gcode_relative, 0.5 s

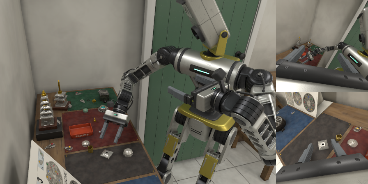R 458 -221 74, 72 23 -66, 31 -95 0, 60. L 419 88 441, -25 -97 -7, -96 24 12, 110. Base. Camera 1032 393 750, -69 -56 -46, -65 76 6

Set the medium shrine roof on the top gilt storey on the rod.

T1 G91 G1 X20.3 Y9.6 Z-45.3 A0.0 B0.0 C0.5 S60.2
